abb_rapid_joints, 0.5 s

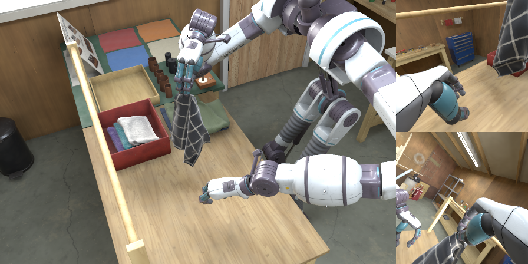R joints 69 18 -33 131 41 -81 21, 607 99 488, 36 39 -85, 57 63 53, 0, tips 23 51 154, 31 69 155, 5 60 154. L joints 65 84 -65 120 71 -28 35, 594 337 184, 2 -35 -94, -98 20 -9, 33, tips 21 -31 153, 30 -85 155, 6 -85 154. Torso joints 495. Base. Camera 868 1005 1221, -22 -67 -71, -94 35 -4
T_ROB_R: MoveAbsJ [69.2,17.8,-33.1,130.8,40.8,-81.3,21.3], vmax, fine, tool0;
T_ROB_R: g_MoveTo 0.0;
T_ROB_R: Set_thumb [22.7,51.4,153.6];
T_ROB_R: Set_index [30.7,69.3,154.9];
T_ROB_R: Set_middle [5.3,60.1,154.2];
T_ROB_L: MoveAbsJ [65.3,83.8,-65.4,119.7,70.5,-28.0,34.5], vmax, fine, tool0;
T_ROB_L: g_MoveTo 33.5;
T_ROB_L: Set_thumb [21.2,-31.1,153.1];
T_ROB_L: Set_index [29.6,-84.6,154.5];
T_ROB_L: Set_middle [5.7,-85.5,154.3];
Set_torso [494.7];
Set_base [0.0,0.0,0.0];

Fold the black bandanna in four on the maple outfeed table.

T_ROB_R: MoveAbsJ [69.3,17.7,-33.0,130.0,40.9,-80.8,20.9], vmax, fine, tool0;
T_ROB_R: Set_thumb [24.1,78.4,141.9];
T_ROB_R: Set_index [29.1,51.2,147.0];
T_ROB_R: Set_middle [6.5,51.7,149.2];
T_ROB_L: MoveAbsJ [66.8,81.9,-64.8,121.4,66.9,-34.1,31.0], vmax, fine, tool0;
T_ROB_L: g_MoveTo 44.5;
T_ROB_L: Set_thumb [21.2,-25.8,153.1];
T_ROB_L: Set_index [29.6,-90.5,154.5];
T_ROB_L: Set_middle [5.7,-90.4,154.2];
